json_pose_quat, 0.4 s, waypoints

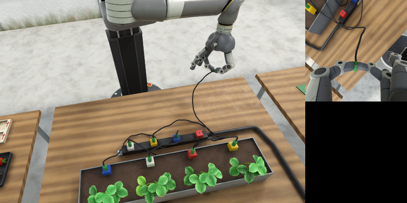R 534 297 1010, 22 -15 -96, -87 -48 -12, 5, tips 0 -16 158, 30 95 176, 0 13 160, -30 95 176. Base. Camera 1091 -137 1621, -61 15 -78, 30 95 -5
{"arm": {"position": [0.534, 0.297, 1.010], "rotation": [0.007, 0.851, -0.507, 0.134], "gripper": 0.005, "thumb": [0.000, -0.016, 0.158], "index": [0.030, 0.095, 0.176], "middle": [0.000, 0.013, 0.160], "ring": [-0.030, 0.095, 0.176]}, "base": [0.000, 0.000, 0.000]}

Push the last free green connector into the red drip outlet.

{"arm": {"position": [0.579, 0.258, 1.045], "rotation": [0.049, 0.853, -0.448, 0.262], "gripper": 0.000, "thumb": [0.000, 0.002, 0.146], "index": [0.030, 0.094, 0.176], "middle": [0.000, -0.016, 0.139]}}
